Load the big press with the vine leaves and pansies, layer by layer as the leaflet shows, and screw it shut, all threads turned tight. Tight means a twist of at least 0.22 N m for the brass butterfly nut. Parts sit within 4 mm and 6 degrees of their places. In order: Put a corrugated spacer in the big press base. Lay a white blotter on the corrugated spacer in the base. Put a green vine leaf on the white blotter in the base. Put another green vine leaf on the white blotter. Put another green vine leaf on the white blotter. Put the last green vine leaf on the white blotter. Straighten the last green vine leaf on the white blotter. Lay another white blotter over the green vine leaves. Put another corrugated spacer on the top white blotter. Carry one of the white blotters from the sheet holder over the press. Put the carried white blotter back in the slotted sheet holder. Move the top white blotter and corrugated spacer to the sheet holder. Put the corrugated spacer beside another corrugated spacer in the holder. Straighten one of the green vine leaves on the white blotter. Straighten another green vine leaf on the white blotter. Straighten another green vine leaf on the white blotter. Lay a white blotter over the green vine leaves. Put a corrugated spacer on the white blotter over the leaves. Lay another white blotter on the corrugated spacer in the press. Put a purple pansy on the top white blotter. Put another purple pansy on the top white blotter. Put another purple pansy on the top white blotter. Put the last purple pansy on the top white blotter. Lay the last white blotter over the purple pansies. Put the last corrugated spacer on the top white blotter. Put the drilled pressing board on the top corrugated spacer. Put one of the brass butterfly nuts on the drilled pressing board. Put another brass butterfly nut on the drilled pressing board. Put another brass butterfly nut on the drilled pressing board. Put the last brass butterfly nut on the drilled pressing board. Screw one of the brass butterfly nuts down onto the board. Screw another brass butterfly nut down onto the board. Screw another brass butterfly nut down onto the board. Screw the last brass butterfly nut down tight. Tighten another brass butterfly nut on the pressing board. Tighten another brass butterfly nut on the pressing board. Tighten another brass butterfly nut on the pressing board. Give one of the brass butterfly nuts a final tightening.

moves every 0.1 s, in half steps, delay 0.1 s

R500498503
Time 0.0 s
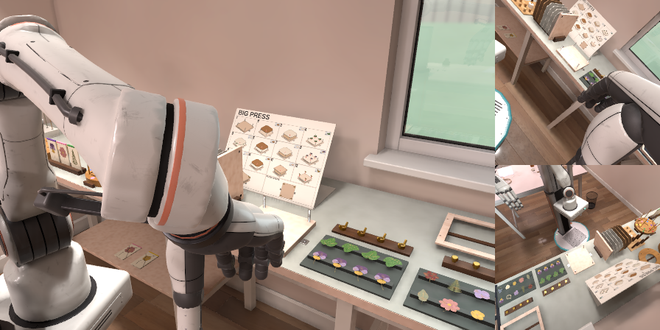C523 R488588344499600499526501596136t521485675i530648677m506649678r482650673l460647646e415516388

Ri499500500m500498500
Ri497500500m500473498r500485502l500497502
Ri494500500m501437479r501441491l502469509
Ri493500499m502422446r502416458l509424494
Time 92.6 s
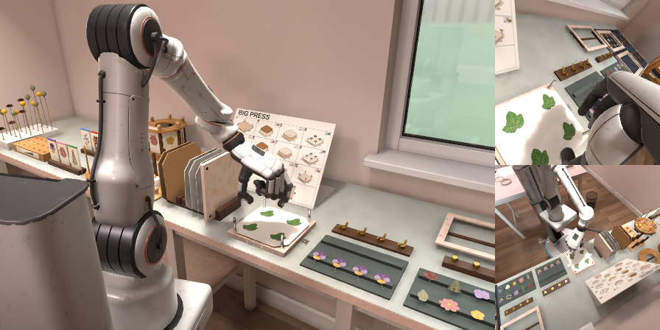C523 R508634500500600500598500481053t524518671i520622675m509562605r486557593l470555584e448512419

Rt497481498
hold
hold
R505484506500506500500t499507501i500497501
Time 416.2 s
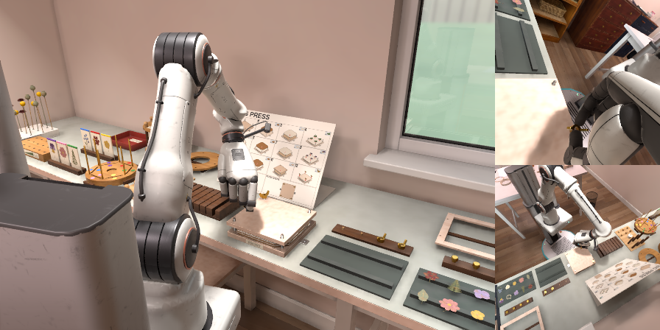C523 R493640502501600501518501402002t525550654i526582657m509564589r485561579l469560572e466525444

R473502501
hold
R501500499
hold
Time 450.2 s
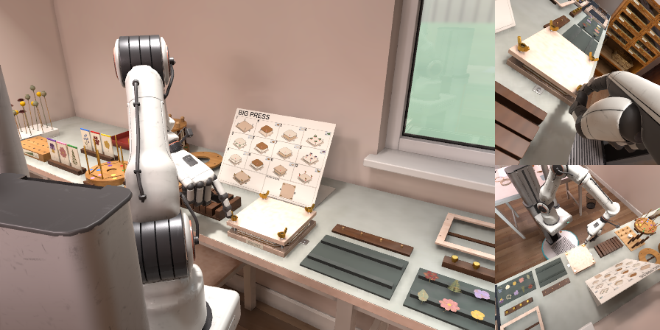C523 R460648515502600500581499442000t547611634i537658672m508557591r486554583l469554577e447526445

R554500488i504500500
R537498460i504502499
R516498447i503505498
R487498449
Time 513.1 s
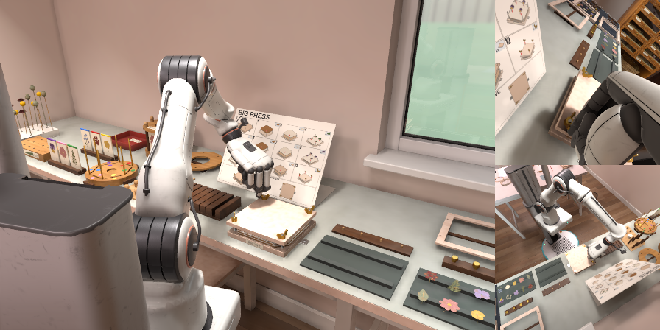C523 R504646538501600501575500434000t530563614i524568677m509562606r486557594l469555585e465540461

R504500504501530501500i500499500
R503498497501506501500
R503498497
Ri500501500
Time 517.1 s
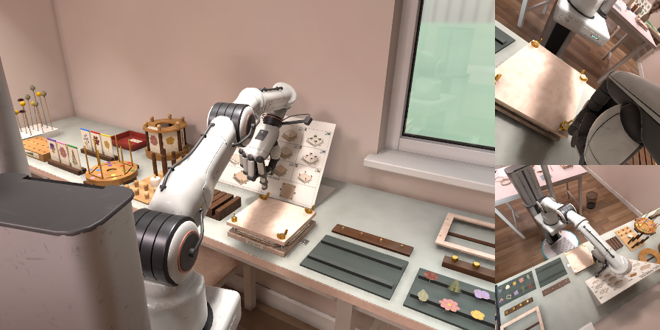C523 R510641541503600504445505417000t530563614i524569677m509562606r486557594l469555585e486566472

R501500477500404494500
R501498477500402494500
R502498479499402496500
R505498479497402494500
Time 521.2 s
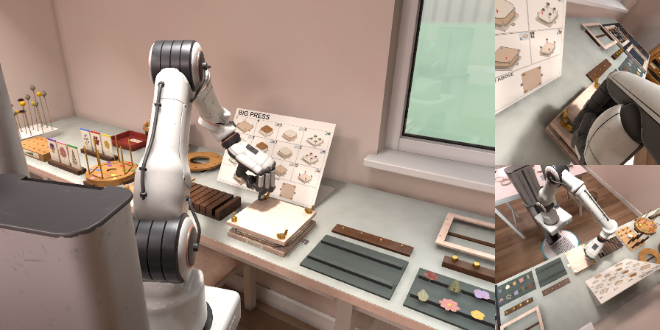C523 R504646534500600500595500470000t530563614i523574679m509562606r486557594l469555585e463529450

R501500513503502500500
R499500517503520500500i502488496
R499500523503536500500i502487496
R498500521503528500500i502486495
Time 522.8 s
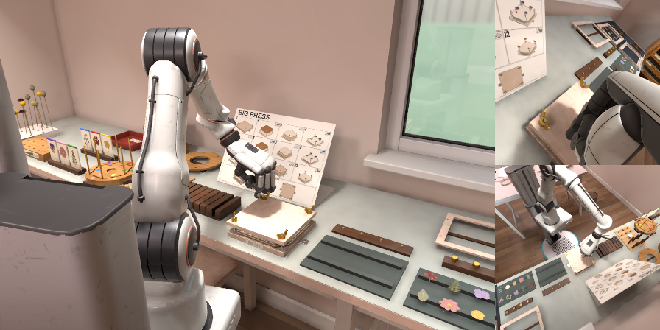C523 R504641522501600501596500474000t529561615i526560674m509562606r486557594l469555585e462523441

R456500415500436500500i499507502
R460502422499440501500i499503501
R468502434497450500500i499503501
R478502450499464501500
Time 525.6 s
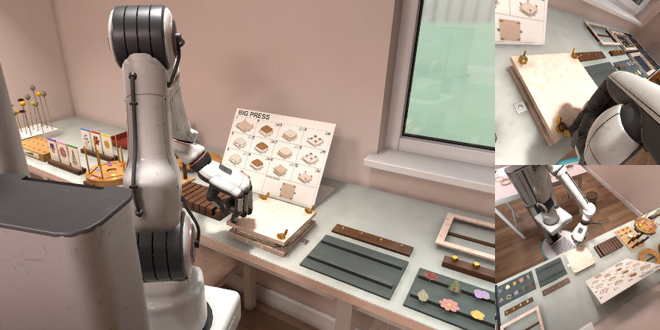C523 R485646498500600501599500490000t530563614i525567677m509562606r486557594l469555585e456513417

R492500500499518501500
Ri500499499
hold
hold
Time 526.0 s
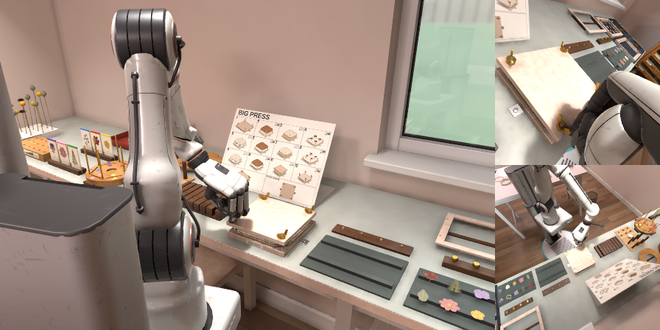C523 R483646498500600500597500477000t530563614i525567677m509562606r486557594l469555585e456514422

R494500505500514500500i499501500
R486498511500534500500
R484500512500534500500i499502501
R491500508500518500500
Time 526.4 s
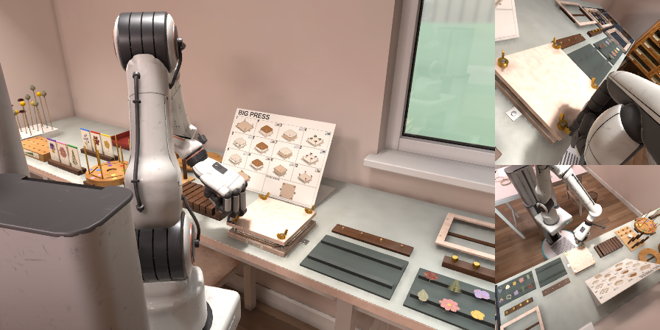C523 R482646499500600500593500462000t530563614i524569677m509562606r486557594l469555585e455515426

hold
R499500501501500501500i500497499
Ri500496499
Ri500495498
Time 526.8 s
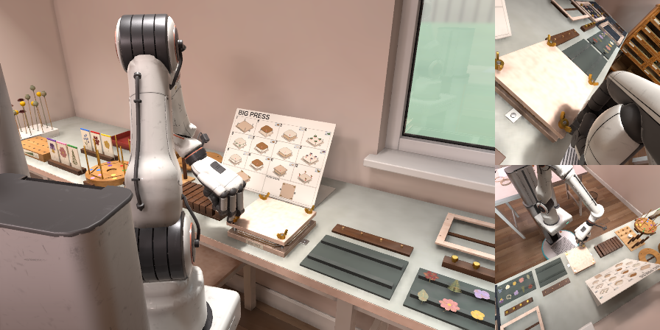C523 R481646499500600500591500458000t530563614i524571678m509562606r486557594l469555585e455516428

R497500508500514500500i501494498
R494498517500536500500i501494498
R494500520500536500500i501494498
R498500513i501494498
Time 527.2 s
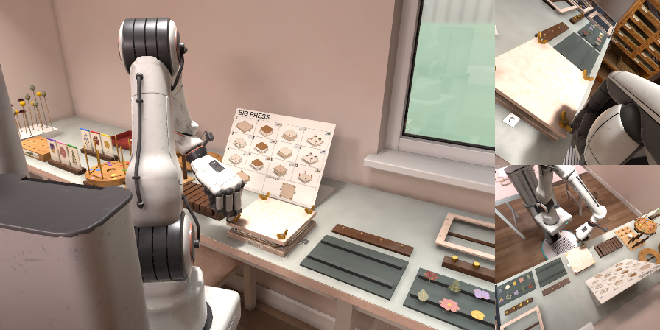C523 R480646500500600500585500447000t530563614i523573678m509562606r486557594l469555585e455518432

R501500507501504501500i501490497
Ri502487496
hold
R502500511501524499500i502488496
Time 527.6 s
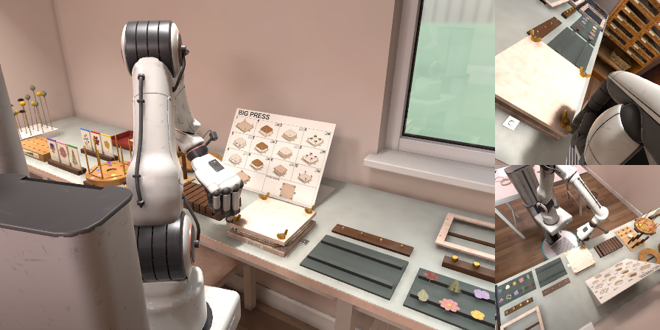C523 R480646501500600500580500440000t530563614i523573678m509562606r486557594l469555585e455519435

R501498521501562499500i502489496
R501498524500562500500i502489496
R502500517501532501500
R504498510
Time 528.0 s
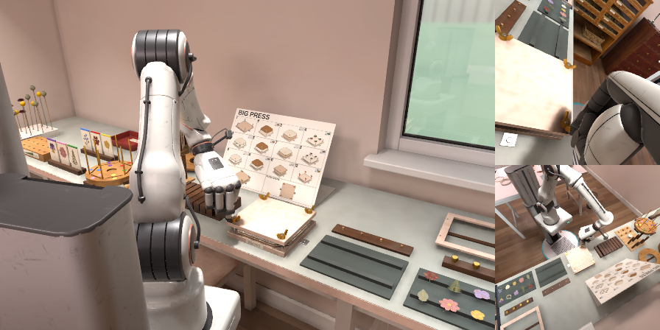C523 R480646503501600499555499416000t530563614i524570677m509562606r486557594l469555585e457524442

hold
hold
R505498511501520499500
R509498519501554499500
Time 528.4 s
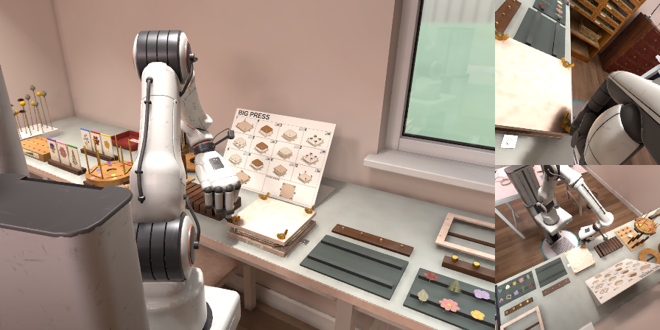C523 R480646503500600500554499416000t530563614i524569677m509562606r486557594l469555585e458524443

R511498520500554500500
R509498516501526501500
hold
R507498507
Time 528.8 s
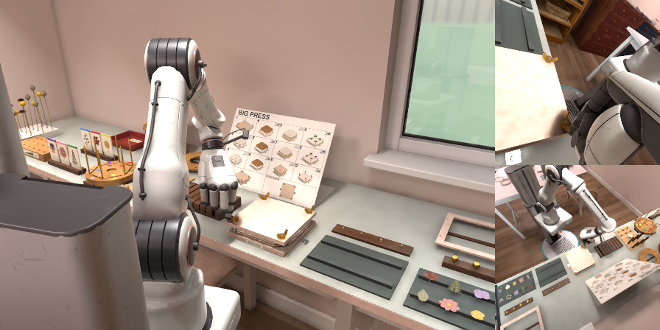C523 R480647505500600499525499403000t530563614i524569677m509562606r486557594l469555585e461528449

hold
R510498510501518499500
R514498515501546499500
R515498516501546499500
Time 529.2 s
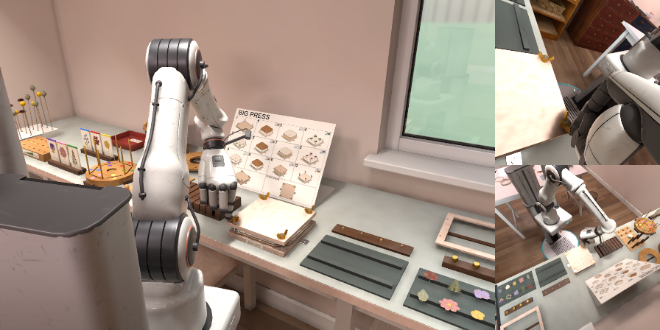C523 R481647505500600499515499401000t530563614i524569677m509562606r486557594l469555585e462528449

R514498512503524500500
hold
hold
R517498509501524499500
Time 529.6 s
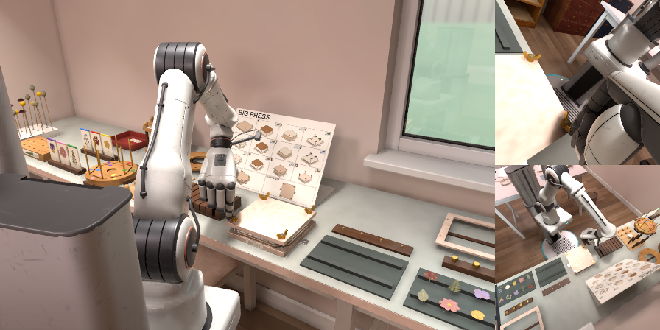C523 R481647506500600499498499400000t530563614i524570677m509562606r486557594l469555585e465530451

R522498512501548499500i502489496
R522498512501536499500
R518498508501512499500
hold
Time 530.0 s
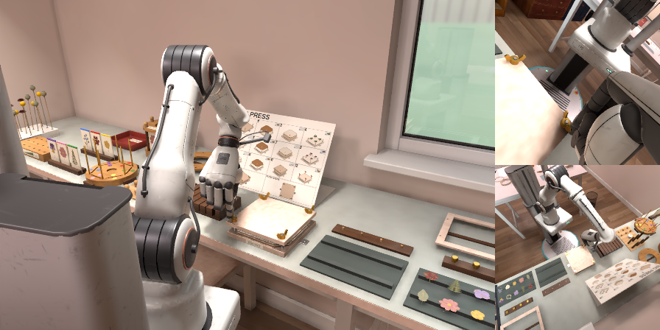C523 R482647507500600499474499403000t530563614i524571678m509562606r486557594l469555585e469532452

hold
R520498506501516499500i502487495
R521498508501532499500
R520500506501524499500
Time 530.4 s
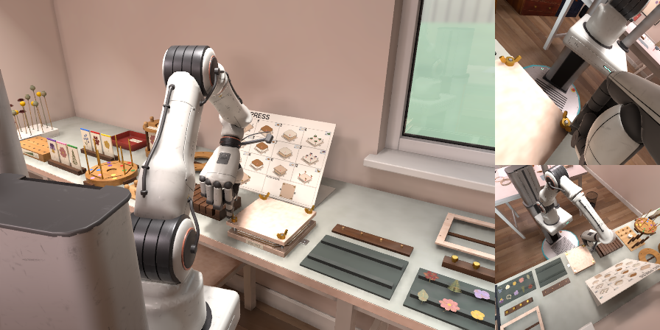C523 R482647507500600499466499406000t530563614i524571678m509562606r486557594l469555585e470532453

Ri502487495
R520498503
hold
R517500503
R506500497
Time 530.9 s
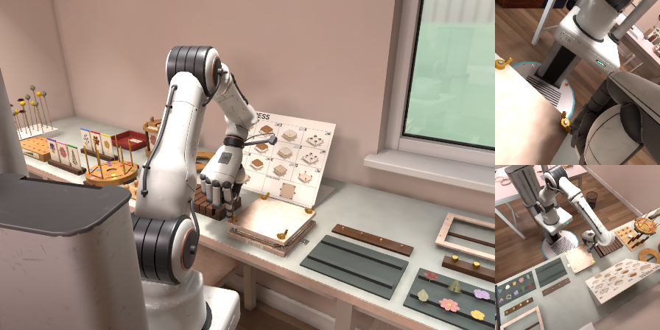C523 R482647508499600499459498409000t530563614i524572678m509562606r486557594l469555585e471532452

R493496490503500497500
R489480486503498497500
R495462483501492499500i501492497
R515466475500474500500i501493497
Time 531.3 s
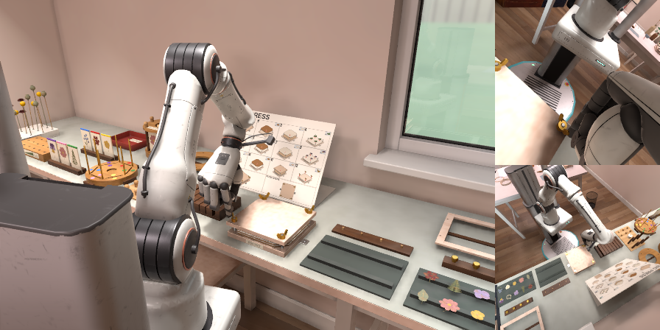C523 R481645506501600500459500409000t529562614i525564675m509562606r486557594l469555585e470530450

R535482464500454500500i500499499
R552494454500436500500i500501501
R563498447499424499500i500502501
R570500443499414499500i500503501
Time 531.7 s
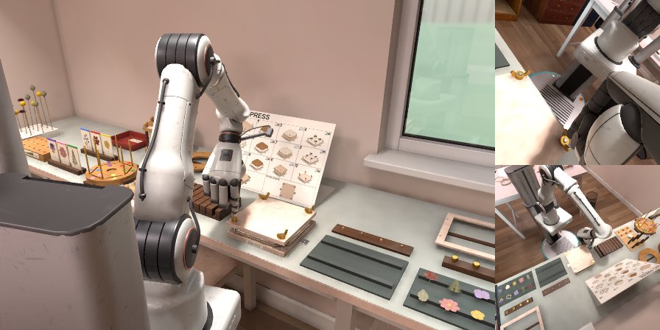C523 R487641499500600501490501401000t529561614i525562675m509562606r486557594l469555585e468525443

R573500440499408499500i499505502
R576498437497408497500
R576498437499408496500
R570498443500414497500
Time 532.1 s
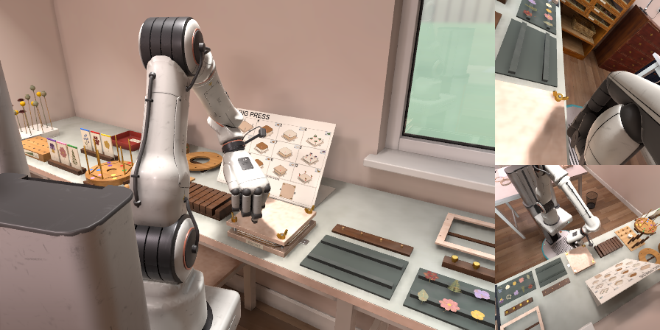C523 R501641489499600501546502411000t530562614i525565676m509562606r486557594l469555585e464517428

R564498445500420497500
R554498455499434496500
R542500463499446496500
R532500473500460497500
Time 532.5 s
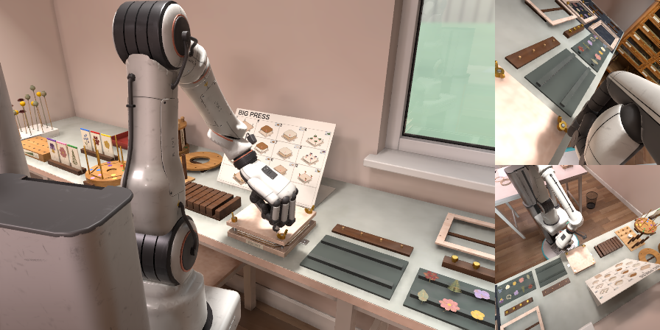C523 R515641478498600501589502455000t530563614i525567676m509562606r486557594l469555585e461511408

R522500479500472497500
R512500489500484497500
hold
hold
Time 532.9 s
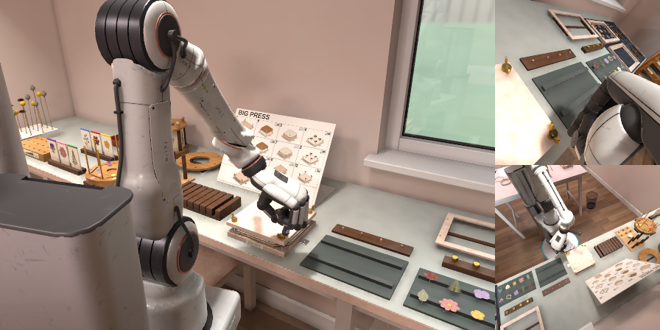C523 R521641473499600500598501482000t530563614i525567676m509562606r486557594l469555585e459510399

hold
R503510500501500499500
R504520502
R503524503501500499500
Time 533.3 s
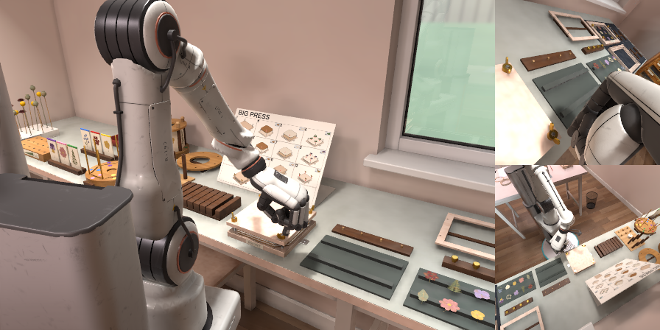C523 R522641473500600501598500482000t530563614i525567676m509562606r486557594l469555585e459510400

R501520504501498499500
R490510504
R477502502501504499500
R476498503501520499500
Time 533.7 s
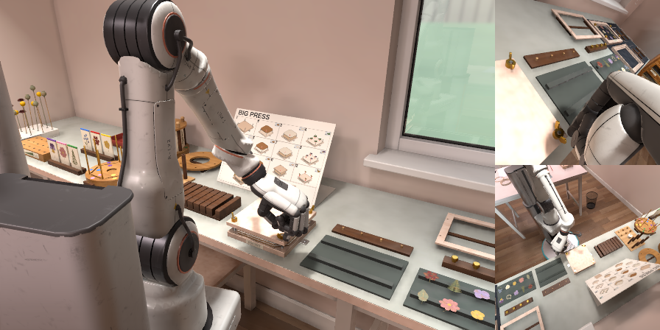C523 R522646473500600501599500483000t530563614i525567676m509562606r486557594l469555585e461510403

R480500505500538500500
R486500511499548501500
R488500511499546501500i500501500
R491500508499528501500
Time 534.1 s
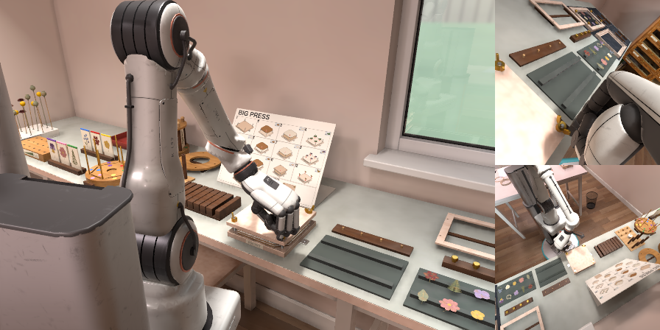C523 R517646475502600501591499460000t530563614i524569677m509562606r486557594l469555585e462511410

hold
R498502504501502501500
hold
hold
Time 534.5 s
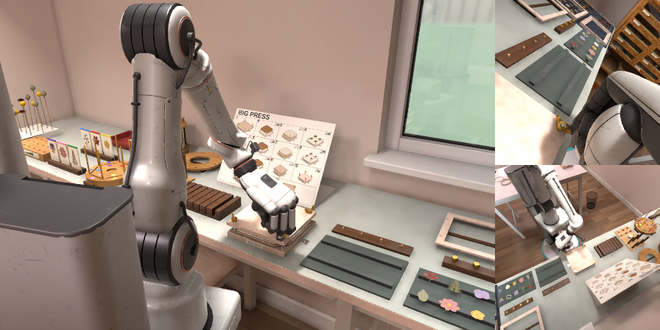C523 R516646475502600501585499448000t530563614i524572678m509562606r486557594l469555585e463512414

R493502512500520500500i500496499
R488502519500536500500
R491502520500526503500i501493498
Ri502490497
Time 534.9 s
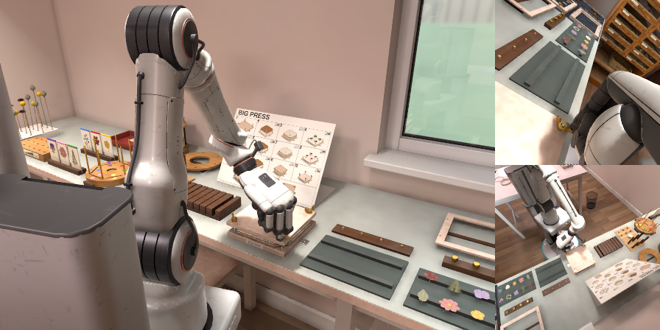C523 R515646476503600501577498436000t530563614i523577679m509562606r486557594l469555585e464513418

R498502507501502501500i502488497
Ri502487496
R497502508i502485496
R497502508501504501500i503484495
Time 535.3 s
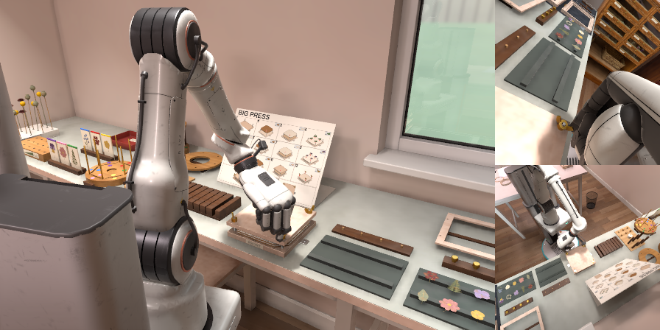C523 R515646477502600500574499433000t530563614i523579680m509562606r486557594l469555585e465514420

R498500516501532501500i503482494
R498500521500556500500i503480494
R497502520500542500500i503479493
Ri504476492
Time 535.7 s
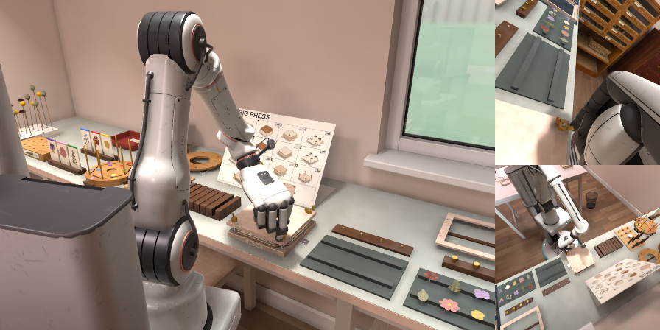C523 R515646478502600499557498418000t530563614i522581680m509562606r486557594l469555585e467516426

Ri505473491
Ri505472491
R500500511i505471490
R506500500504500502500i504469489
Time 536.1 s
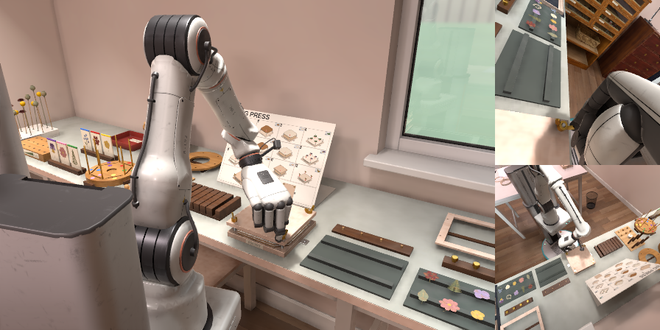C523 R515646478502600499551498414000t530563614i523581681m509562606r486557594l469555585e468517428

R513500488i504469489
R518492484i504470488
R517478492i503471487
R498458513i503477489
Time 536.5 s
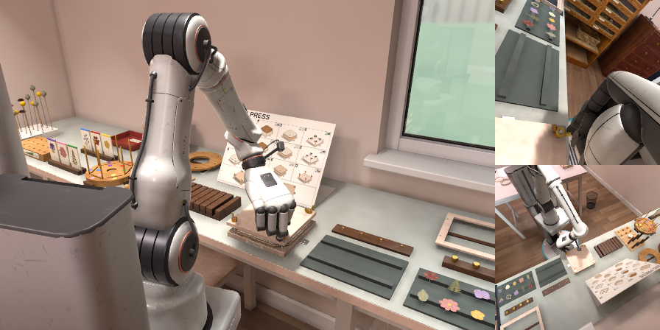C523 R517646474501600500551499414000t530563614i527565676m509562606r486557594l469555585e468516425

R479444536i505479490
R464438553i502491496
R458438561i500502501
R451436573i499505502
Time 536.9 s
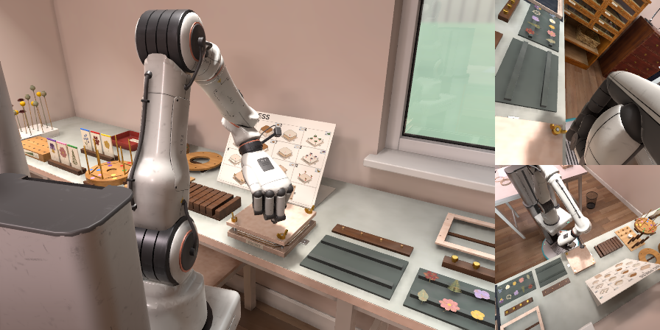C523 R515637479502600501551500414000t529560615i526557673m509562606r486557594l469555585e466515423

R448436582i499505502
R445436585i499504501
R446436583501498501500i499503501
R446436583
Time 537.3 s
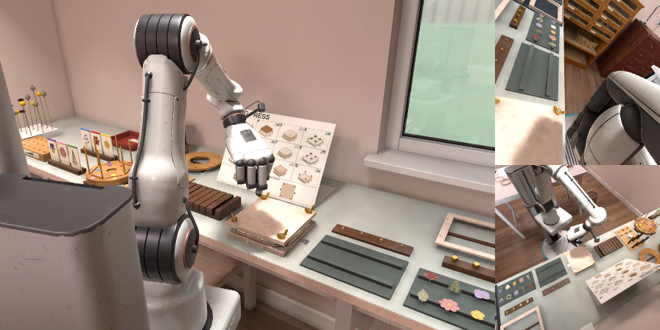C523 R502621497502600500551499414000t529562614i525563675m509562606r486557594l469555585e463517429

R446436580
R448440579i500503501
R454446571
R466458554
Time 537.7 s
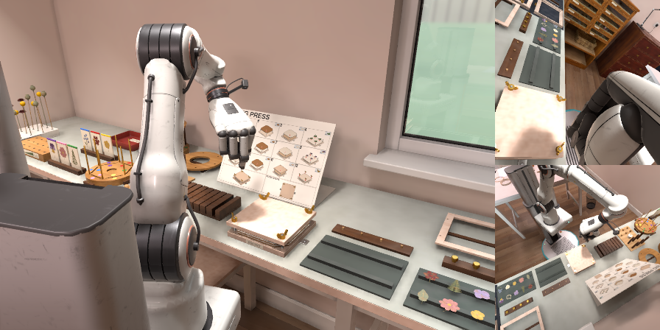C523 R492609513502600500552499414000t530562614i525565676m509562606r486557594l469555585e461522439

R476470536
R490486518
R497494506
hold
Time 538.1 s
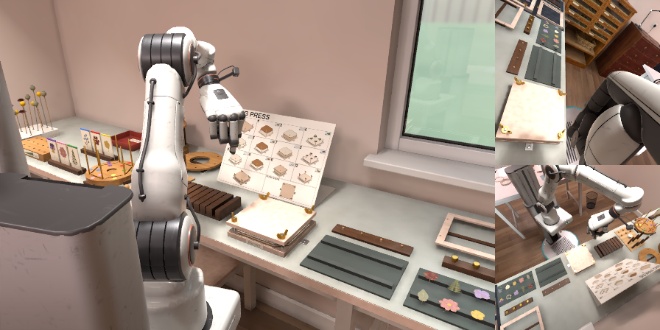C523 R485601523502600500552499414000t530562614i525565676m509562606r486557594l469555585e459526446

hold
R503498497501500501500
hold
Rt500501503i499507502
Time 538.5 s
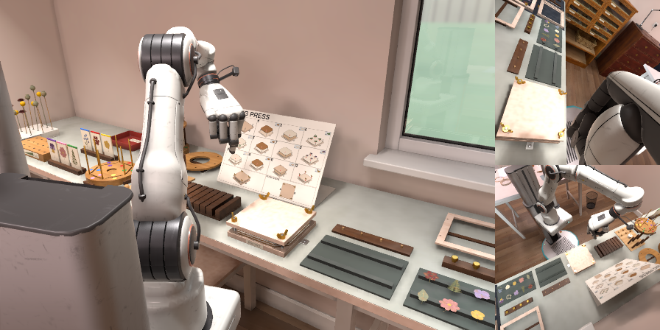C523 R485601524501600501552500415000t530562614i525565676m509562606r486557594l469555585e459526445

Rt499499522i498527507m499501516r500499506l500500501
Rt496477553i499554507m498516546r499503536l501496520
Rt492437558i503564502m497557566r497531568l498514554
Rt494429537i502554495m498575553r496579569l493560566
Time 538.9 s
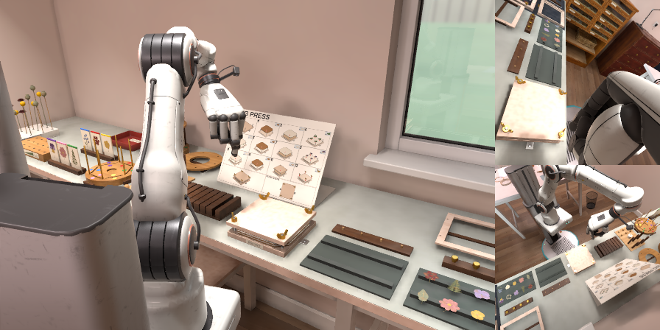C523 R485601524501600501552500414000t528560639i524591682m508563626r486554605l469553590e459526445

Rt497448510i505532494m499561524r498581541l491592539
Rt499476498i504517496m500531503r500554510l495570509
Rt499490498m500517499r500522498l498536491
Rr500513498l500512494
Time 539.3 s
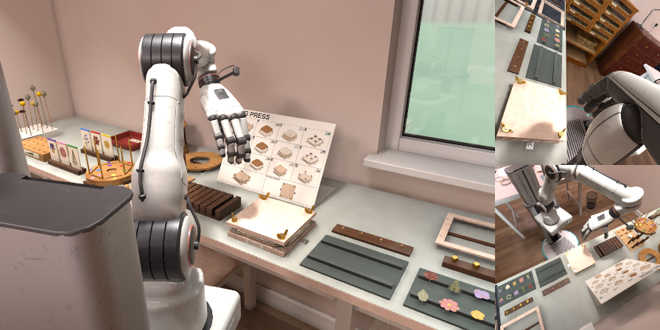C523 R485601523501600501552500415133t522489676i529647677m506639678r483637675l461635652e459525445

Rm500506500
hold
hold
hold
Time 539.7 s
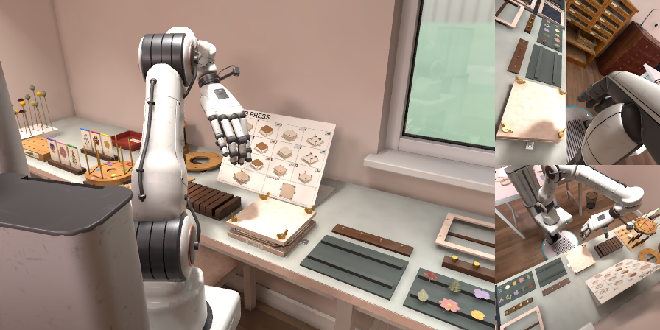C523 R485601524501600501552500415136t521484675i530649677m505649678r482650673l461645647e459526445

hold
hold
hold
hold
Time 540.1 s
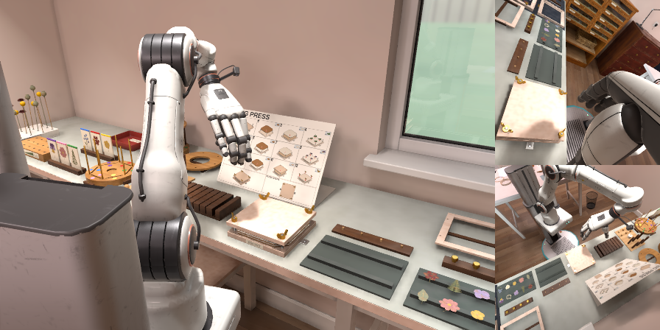C523 R485601524501600501552500414136t521484675i530649677m505649678r482650673l461645647e459526445

hold
hold
hold
hold
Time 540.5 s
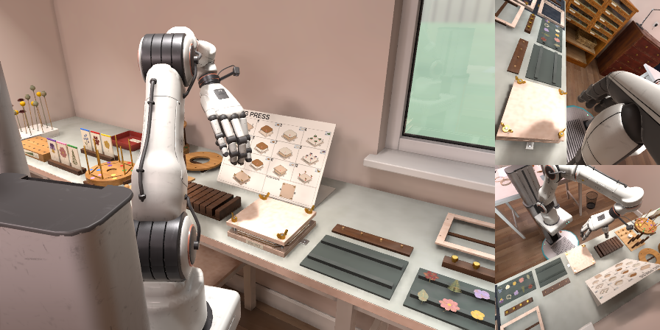C523 R485601524501600501552500414136t521484675i530649677m505649678r482650673l461645647e459526445

done
